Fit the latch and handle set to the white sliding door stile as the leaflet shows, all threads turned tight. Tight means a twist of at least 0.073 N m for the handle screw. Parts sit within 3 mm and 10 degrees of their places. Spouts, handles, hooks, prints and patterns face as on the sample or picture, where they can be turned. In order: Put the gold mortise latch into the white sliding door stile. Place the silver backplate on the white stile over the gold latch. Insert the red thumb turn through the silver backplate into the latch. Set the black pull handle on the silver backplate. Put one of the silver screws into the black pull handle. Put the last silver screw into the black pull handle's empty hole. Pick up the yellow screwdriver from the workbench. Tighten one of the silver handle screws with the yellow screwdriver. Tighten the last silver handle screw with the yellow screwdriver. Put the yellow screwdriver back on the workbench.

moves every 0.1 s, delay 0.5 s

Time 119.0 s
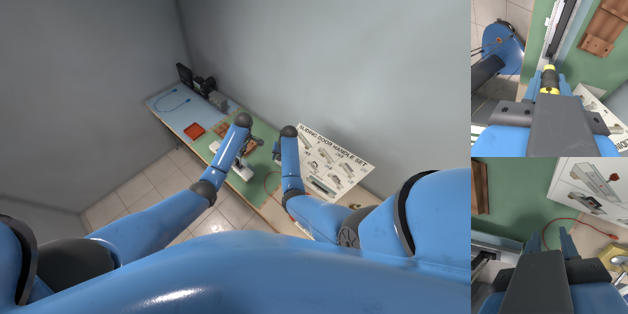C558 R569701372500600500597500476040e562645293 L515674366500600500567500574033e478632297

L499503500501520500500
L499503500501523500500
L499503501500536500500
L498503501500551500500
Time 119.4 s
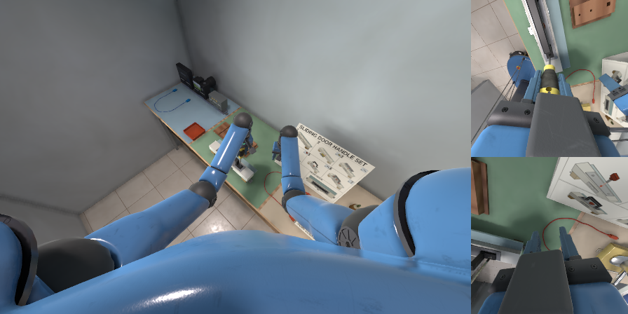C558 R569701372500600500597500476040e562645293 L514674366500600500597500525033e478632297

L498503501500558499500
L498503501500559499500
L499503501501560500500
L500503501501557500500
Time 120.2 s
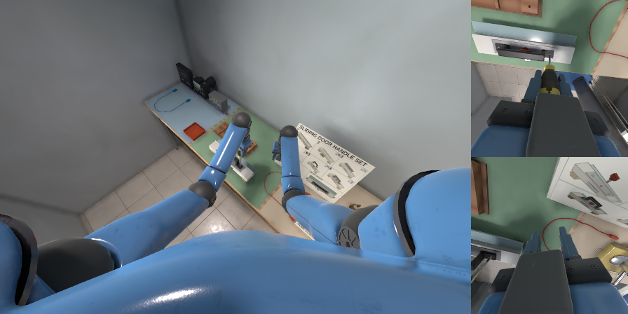C558 R569701372500600500597500476040e562645293 L513675366500600499558499418033e477632297

L500503500500520499500
L500503500500523500500
L501503501500536500500
L501502501500549500500
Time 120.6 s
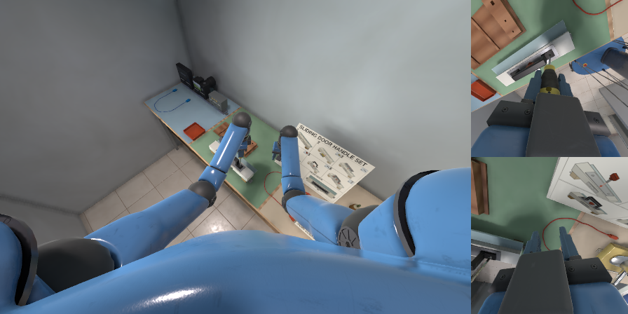C558 R569701372500600500597500476040e562645293 L513675366500600500503500400033e478632297

L500499501500546499500
L500496500500530499500
L500495499500495500500
L500497499500466500500
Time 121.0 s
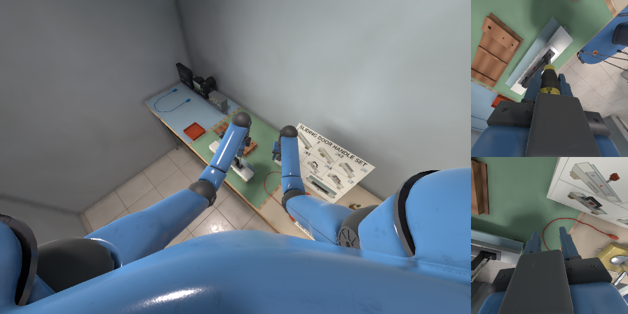C558 R569701372500600500597500476040e562645293 L514675367500600499460499408033e478632298

L500498499500464500500
L499499499500475500500
L500500499500481500500
L500500499500482500500
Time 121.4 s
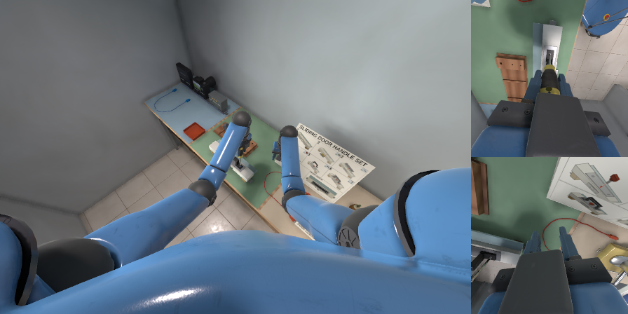C558 R569701372500600500597500476040e562645292 L514674367500600499425500433033e478632297

L500500499500482501500
L500500499500480501500
L500499499500467500500
L500499499500454500500
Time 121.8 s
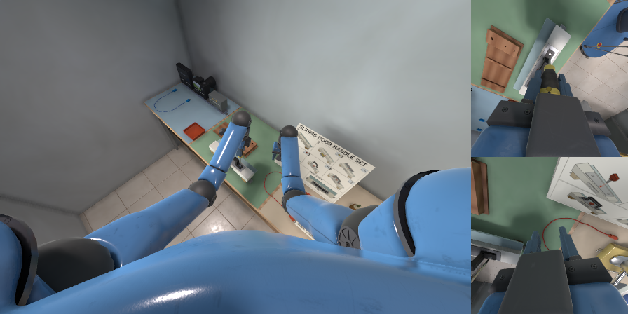C558 R569701372500600500597500476040e562645293 L513673367501600500463500407033e477632298

L500500499500448500500
L501500499500446500500
L501499499500446500500
L501499499500446500500
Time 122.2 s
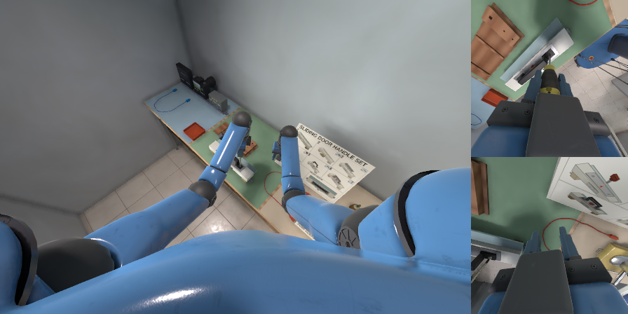C558 R569701372500600500597500476040e562645292 L513673366500600500495500400033e478632297

L501499499500445500500
L501500499500445500500
L501500499500446500500
L501500500500446500500
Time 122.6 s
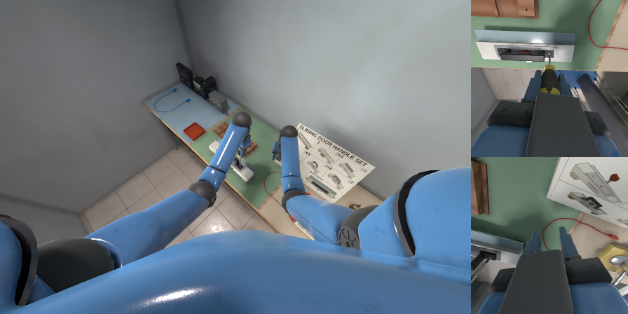C558 R569701372500600500597500476040e562645292 L514673366500600500567500426033e478632297

L501499501500446500500
L501499501500445500500
L501499500500445500500
L501500500500446500500
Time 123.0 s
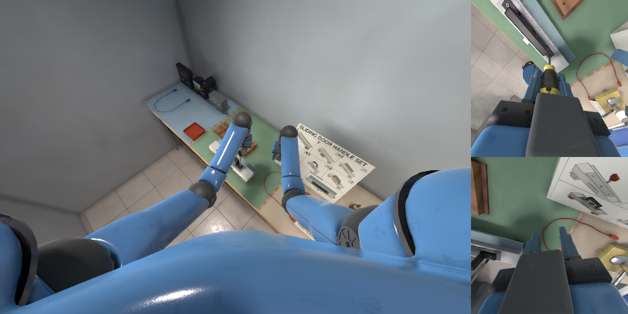C558 R569701372500600500597500476040e562645292 L514673366500600500600500499033e478632297

L501500501500446500500
L500499501500446501500
L500499501500446501500
L500500501500445500500
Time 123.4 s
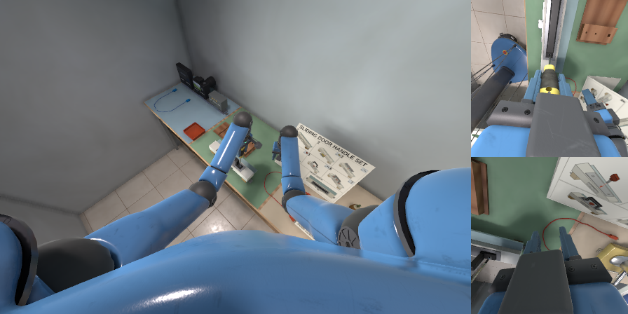C558 R569701372500600500597500476040e562645292 L515673366500600500568500573033e478632297

L499500501500446500500
L499500501500452500500
L499503500500481500500
L500506499500511500500
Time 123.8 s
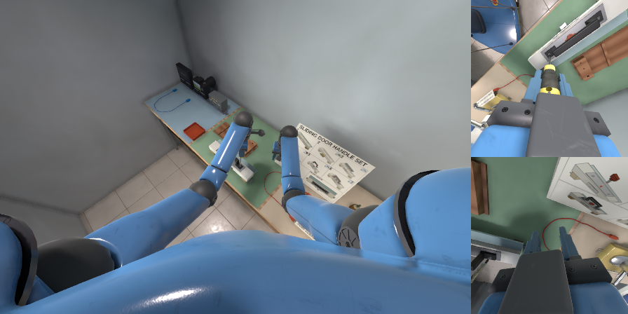C558 R569701372500600500597500476040e562645292 L515673366500600500494500600033e478631297

L500505499500523500500
L500502499500522500500
L500503499500520500500
L500503500500520500500
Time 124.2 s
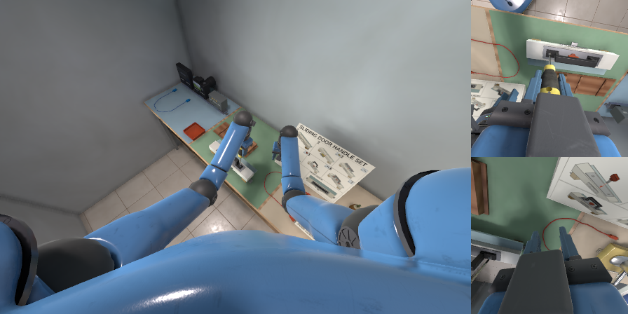C558 R569701372500600500597500476040e562645292 L515674367500600500430500571033e478631298

L500503500500520500500
L500503500500520500500
L500503499500520500500
L500503499500520500500
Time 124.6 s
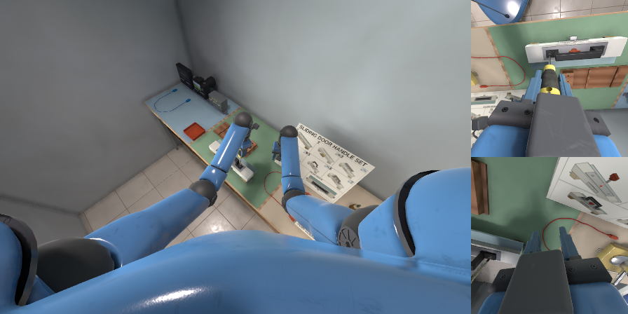C558 R569701372500600500597500476040e562645293 L515675367500600500454500589033e478631298

L499503499500520500500
L499503499500520500500
L500503499500520500500
L500503500500523500500
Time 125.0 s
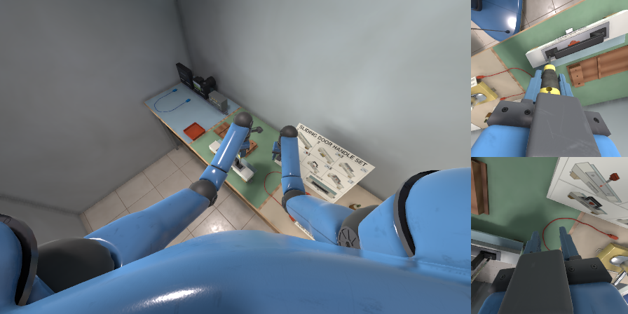C558 R569701372500600500597500476040e562645293 L515675367500600500482500598033e478631298

L499503499500537500500
L499503499500551500500
L499503499500558500500
L498503499500560500500
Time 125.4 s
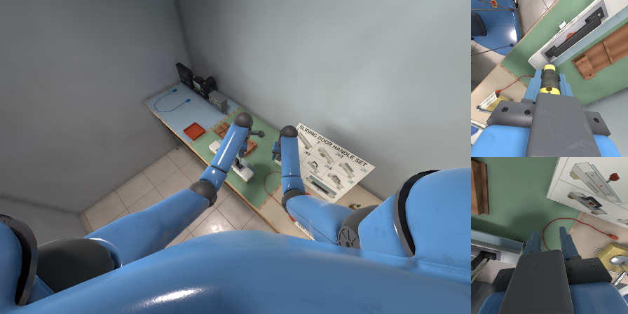C558 R569701372500600500597500476040e562645293 L515675366500600500512500599033e478632297

L498503499500560500500
L498503500500560500500
L498503500500560500500
L498503501500560500500
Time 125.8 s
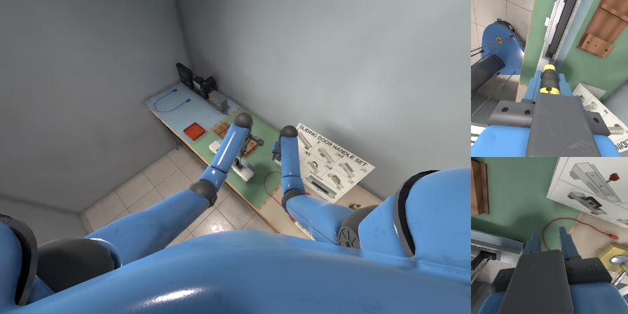C558 R569701372500600500597500476040e562645293 L515675366500600500567500575033e478632297

L499503501500560500500
L499503501500560500500
L499503501501560499500
L499503501500560499500
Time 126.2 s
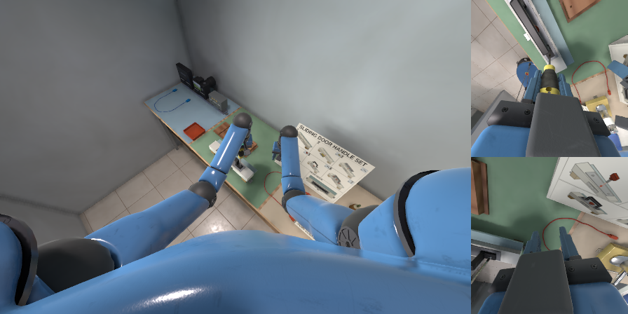C558 R569701372500600500597500476040e562645293 L514675366500600500600500494033e478632297

L500503502500560500500
L500503502500560500500
L500503501500560499500
L500503501500555499500
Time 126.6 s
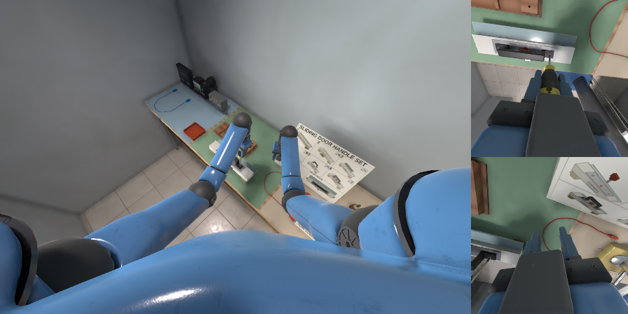C558 R569701372500600500597500476040e562645293 L514675366500600499557500418033e478632297

L501503500500535500500
hold
L500503500
hold
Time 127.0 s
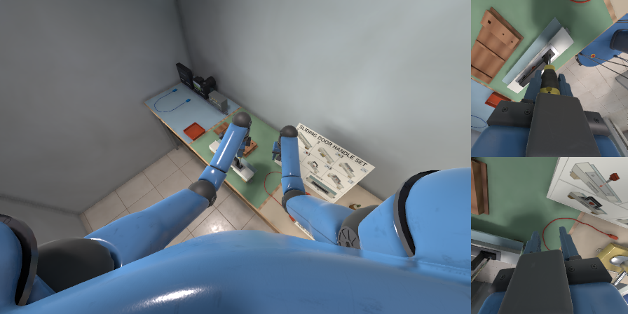C558 R569701372500600500597500476040e562645293 L513675367500600499472499404033e478632298

L500502500500503500500
L500500500500513500500
L500498500500518500500
L500497499500494500500
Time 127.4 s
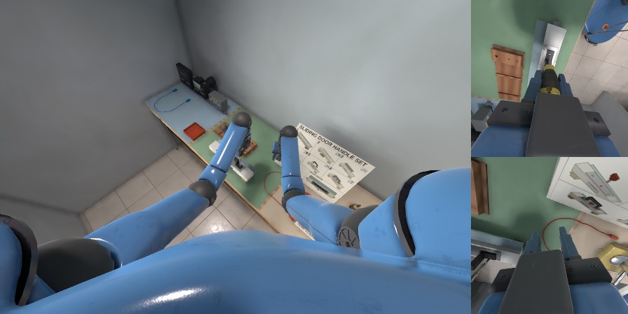C558 R569701372500600500597500476040e562645293 L514675367500600500435500424033e478632298

L500497499500463500500
L499498498500448500500
L499499498500446500500
L500500498500446500500
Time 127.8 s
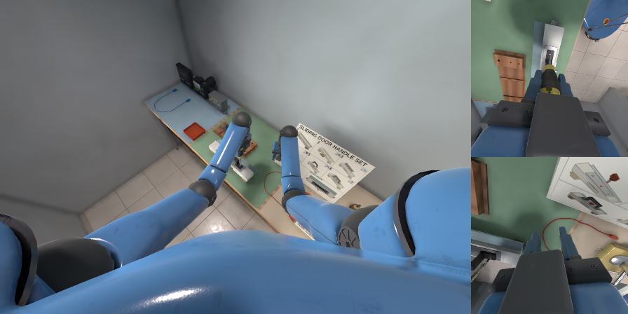C558 R569701372500600500597500476040e562645292 L514675367500600499424500435033e478632297

L500500499500446501500
L501500499500446501500
L501499499500446500500
L501499499500446500500
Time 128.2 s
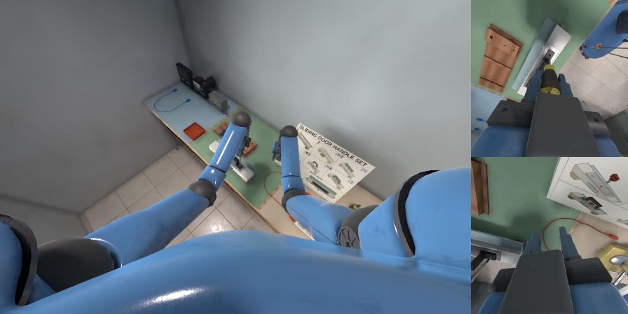C558 R569701372500600500597500476040e562645293 L513674366501600500472500404033e477632297

L501500499500446500500
L501500499500446500500
L501500499500445500500
L501499499500445500500
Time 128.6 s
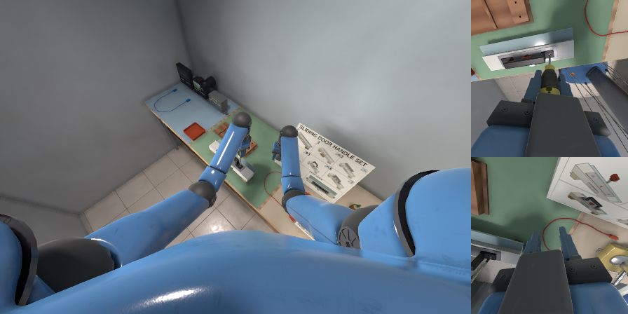C558 R569701372500600500597500476040e562645292 L514674366500600500551500414033e478632297

L501499500500446500500
L501499501500446500500
L501500501500446500500
L501500500500446500500
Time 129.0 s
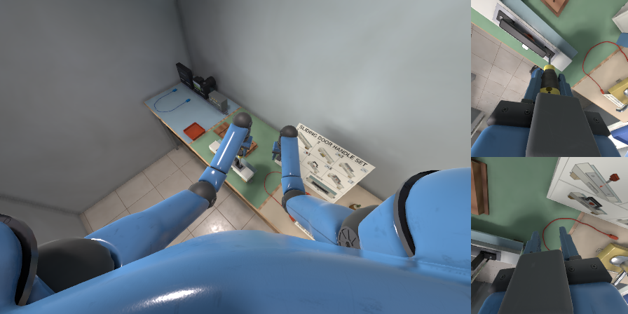C558 R569701372500600500597500476040e562645292 L514674366500600500598500478033e478632296

L501500500500446500500
L501499501500445500500
L500499501500445500500
L500499501500446501500
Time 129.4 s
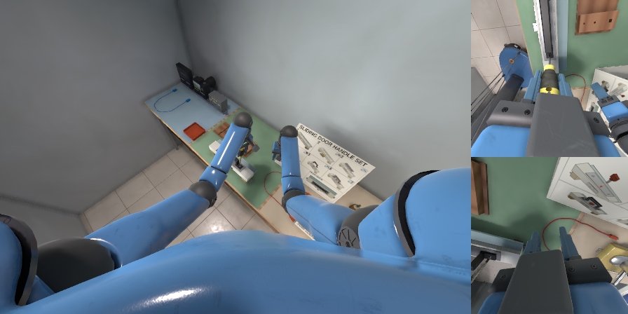C558 R569701372500600500597500476040e562645292 L514674366500600500582500557033e478632297

L499500501500446501500
L499500501500446500500
L499500501500451500500
L500503500500481500500
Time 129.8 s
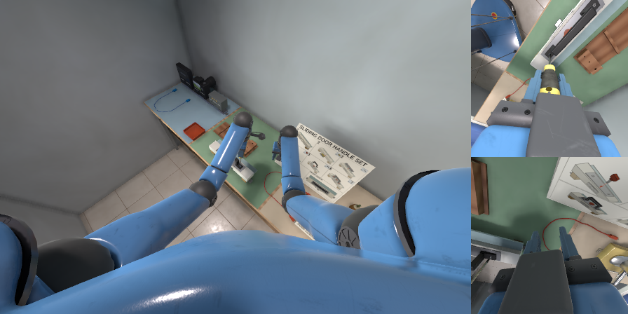C558 R569701372500600500597500476040e562645292 L515674366500600500514500599033e478632297

L500505500501515500500
L501504499501539500500
L500504499500553500500
L500504499500559500500
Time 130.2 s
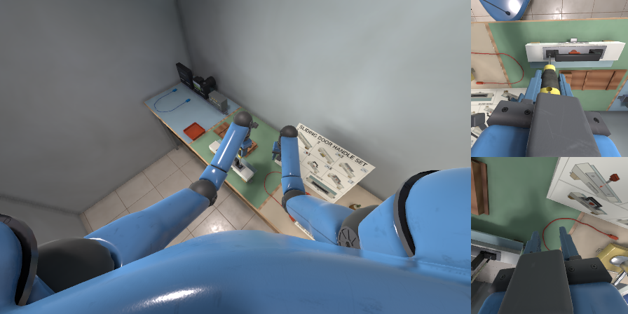C558 R569701372500600500597500476040e562645292 L515674367500600499432501573033e478631298

L500504498500560500500
L499504498500560500500
L499504499500560500500
L498504499500560500500
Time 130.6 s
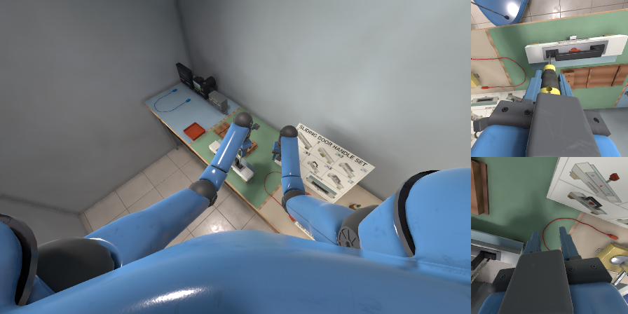C558 R569701372500600500597500476040e562645293 L515675367500600500462500593033e478631298

L498504499500560500500
L498504500500560500500
L498504500500560500500
L498504500500560500500
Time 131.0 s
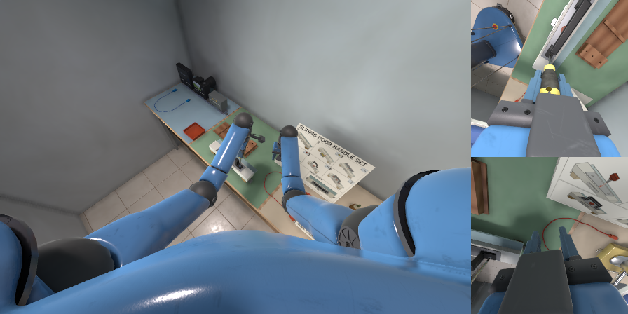C558 R569701372500600500597500476040e562645293 L515675366500600500549500587033e478632297

L498504501500560500500
L498504501500560500500
L498504501500560500500
L499504501501560500500
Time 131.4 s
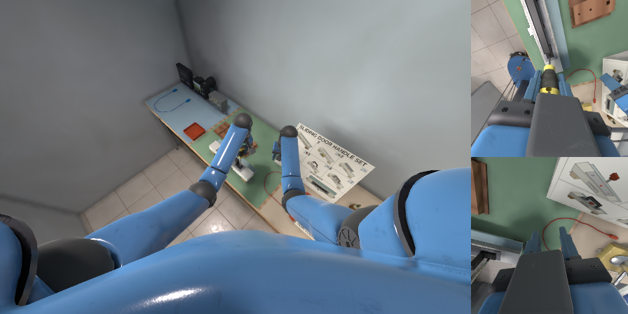C558 R569701372500600500597500476040e562645293 L514675366500600500599500517033e478632297

L499504501500560500500
L500504502500560500500
L500504502500560499500
L500504501500560499500
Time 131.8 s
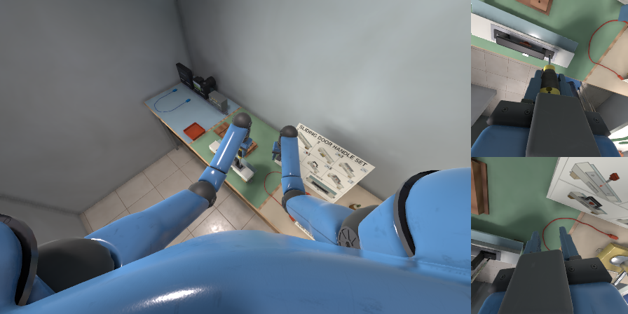C558 R569701372500600500597500476040e562645293 L514675366500600499574500433033e478632297

L500504501500556500500
L501504501500536500500
L500504500
hold
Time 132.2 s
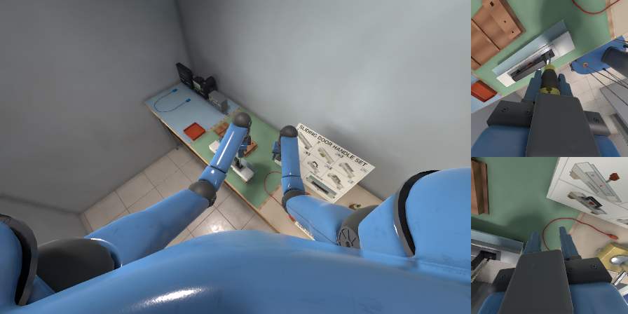C558 R569701372500600500597500476040e562645293 L514675367500600499494499400033e478632297

hold
L500500500500513500500
L500498500500520500500
L500497500500495500500
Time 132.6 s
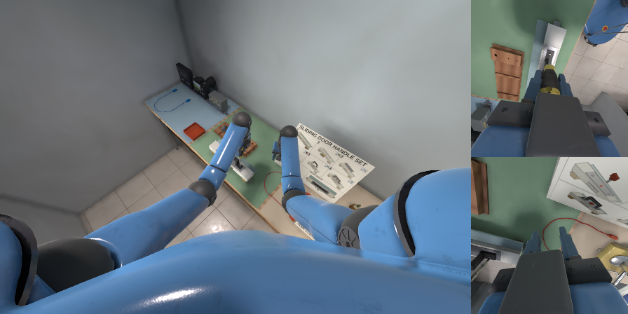C558 R569701372500600500597500476040e562645293 L514675367500600499436499423033e478631298

L500497499500463500500
L499498498500448500500
L499499498500446500500
L500500498500446500500
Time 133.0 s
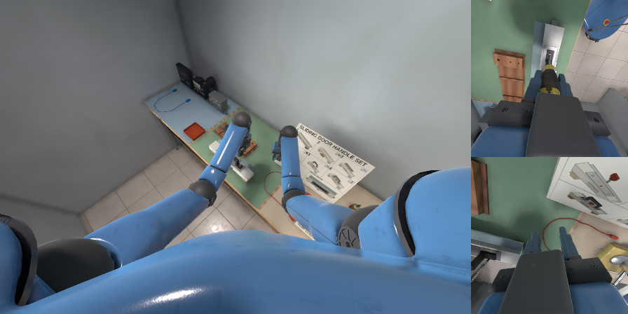C558 R569701372500600500597500476040e562645293 L514675367500600500427500432033e478632297

L500500499500446500500
L501500499500446500500
L501499499499446500500
L501499498499446500500
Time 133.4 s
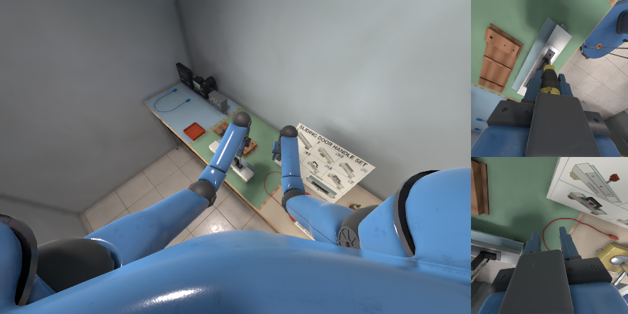C558 R569701372500600500597500476040e562645293 L513674366500600500472500404033e477632297

L501499499500446501500
L501500499500446501500
L501500499500445500500
L501500500500445500500
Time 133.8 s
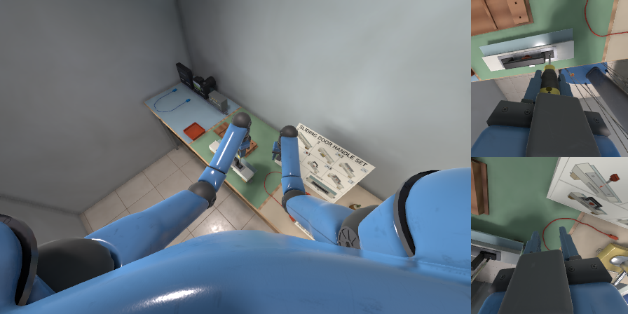C558 R569701372500600500597500476040e562645292 L514674366501600500551500414033e477632296

L501499500500446500500
L501499500500446500500
L501500500500446500500
L501500501500446500500
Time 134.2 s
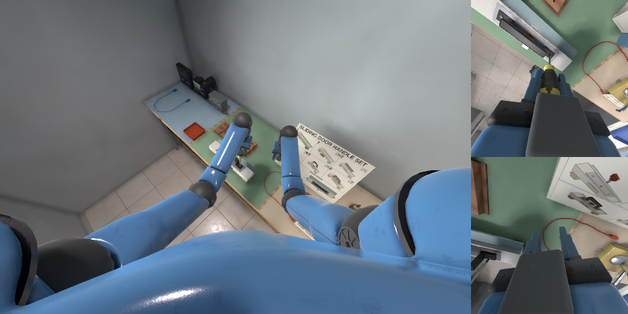C558 R569701372500600500597500476040e562645293 L514674366500600500598500478033e478632297

L501499501500446500500
L501499501500445500500
L500500501500445501500
L500500501500446501500
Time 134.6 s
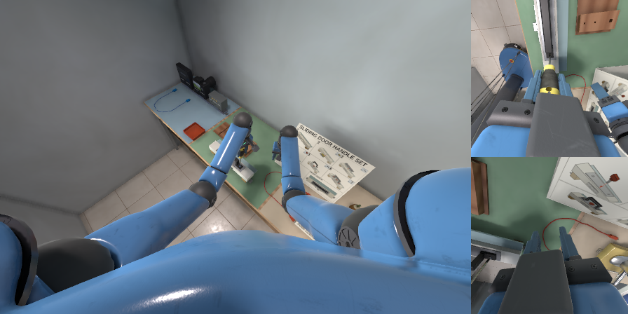C558 R569701372500600500597500476040e562645292 L514674366500600500582500557033e478632297

L500499501501446500500
L499499501501446500500
L499500501500451500500
L500503500500481500500
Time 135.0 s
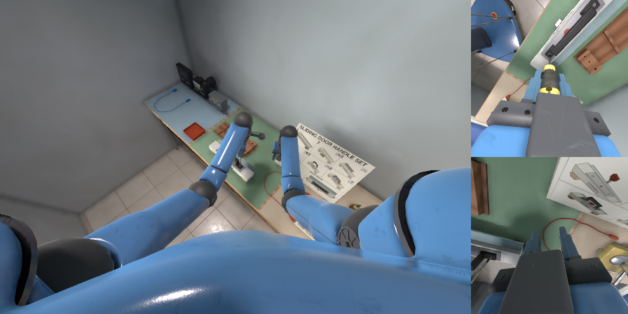C558 R569701372500600500597500476040e562645292 L515674366500600499514501599033e478632297

L500506500500515500500
L500505499500539500500
L500504499500553500500
L500504498500559500500
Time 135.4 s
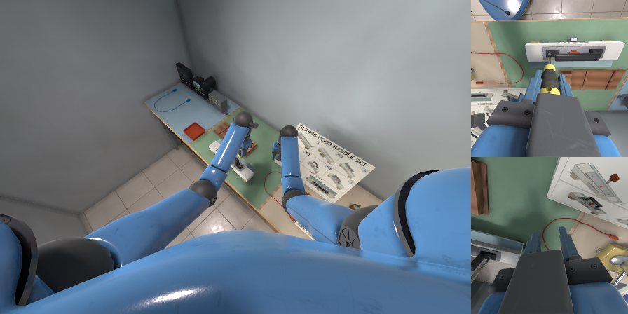C558 R569701372500600500597500476040e562645292 L515674367500600500438500578033e478631297

L499504498500560500500
L499504499500560500500
L499504499500560500500
L499504499500560500500
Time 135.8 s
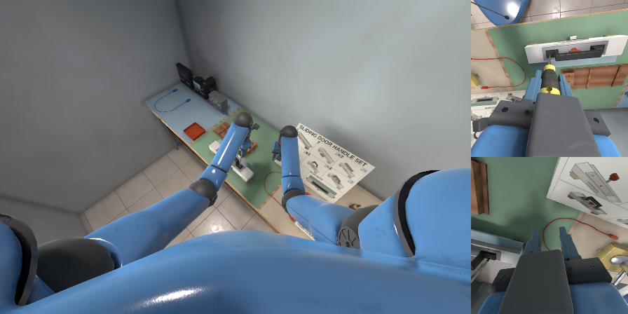C558 R569701372500600500597500476040e562645293 L515675367500600500462500592033e478631298

L498504499500560500500
L498504499500561500500
L498504500500561500500
L498504500500560500500
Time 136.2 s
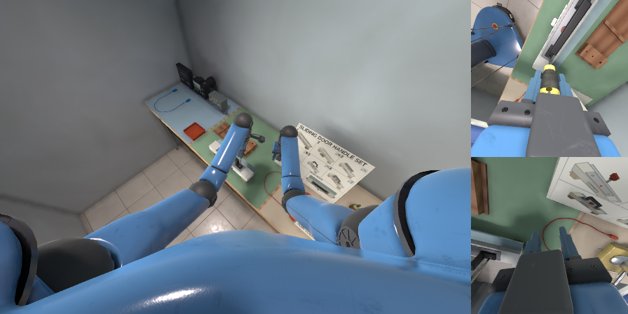C558 R569701372500600500597500476040e562645293 L515675366500600500558500582033e478632297

L498504501500560500500
L498504501500560500500
L498504501500560499500
L499504501500560499500
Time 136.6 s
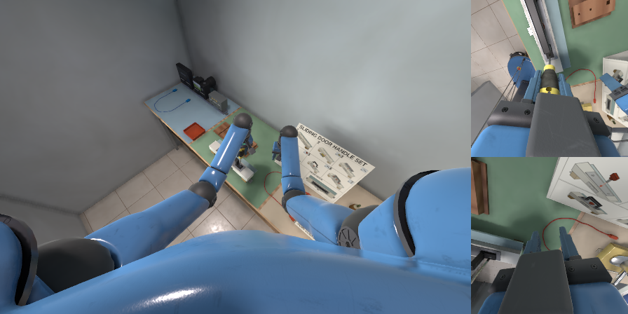C558 R569701372500600500597500476040e562645293 L514675366500600500599500516033e478632297

L499504501501560500500
L500504501501560500500
L500504502500560500500
L500504502500560500500
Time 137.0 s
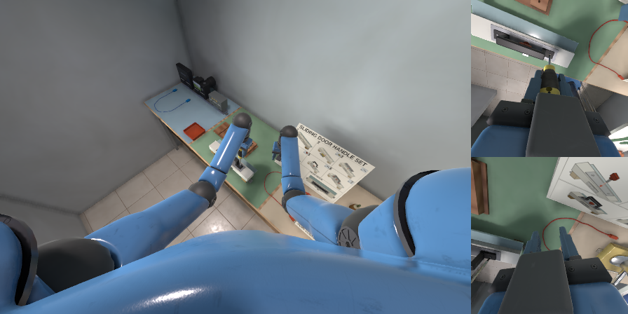C558 R569701372500600500597500476040e562645293 L514675366500600499574500433033e478632297

L500504501500556499500
L500504501500535500500
L500504500500513500500
hold
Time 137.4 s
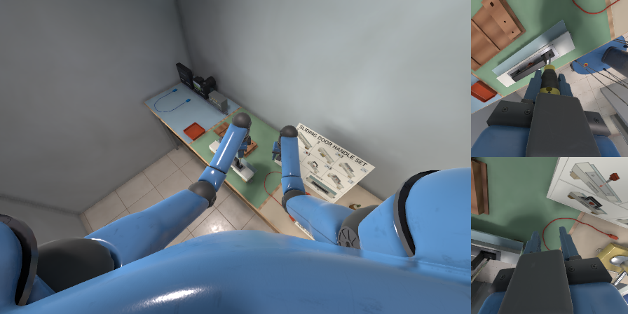C558 R569701372500600500597500476040e562645293 L513675367500600500494500400033e477632297

hold
L500500500500513500500
L500498500500520500500
L500497500500495500500
